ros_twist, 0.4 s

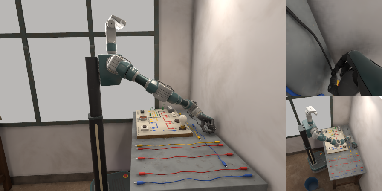R 638 -377 819, -27 -64 -72, 93 -37 -1, 1, tips 18 35 106, 19 57 108, 7 44 67, -10 40 59, -21 40 53. Base. Camera -75 -1246 1323, 27 94 -22, 96 -28 -2

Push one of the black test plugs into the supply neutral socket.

twist: {linear: {x: -0.038, y: 0.062, z: 0.207}, angular: {x: 0.35, y: 0.10, z: 0.04}}
gripper: {position: 0.000}
thumb: {thumb_x: -0.002, thumb_y: -0.012, thumb_z: 0.009}
index: {index_x: -0.003, index_y: 0.011, index_z: 0.010}
middle: {middle_x: 0.000, middle_y: 0.001, middle_z: -0.007}
ring: {ring_x: -0.001, ring_y: 0.003, ring_z: -0.006}
little: {little_x: -0.001, little_y: 0.002, little_z: -0.002}
cmd_vel: {linear: {x: 0.000, y: 0.000}, angular: {z: 0.000}}
